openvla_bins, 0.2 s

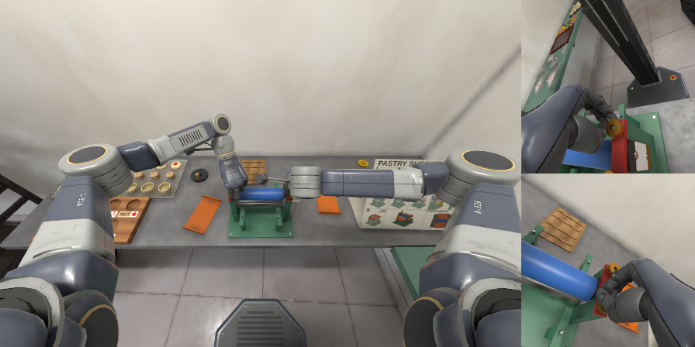R 99 70 618, 0 66 75, 13 -75 65, 0, tips 29 53 118, 23 58 126, 5 62 123, -10 43 56, -22 42 51. L -98 73 616, 1 67 74, -41 -67 61, 0, tips 4 -54 115, 23 -61 125, 7 -59 124, -10 -43 56, -22 -42 51. Base. Head 0 48. Camera 1528, 0 -66 -75

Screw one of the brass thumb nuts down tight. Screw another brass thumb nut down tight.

128 128 128 128 139 140 0 127 113 134 130 139 131 128 135 130 128 127 131 128 127 130 128 128 128 128 128 127 0 126 142 134 130 119 131 128 119 132 128 129 131 128 129 129 128 128 128 128 128
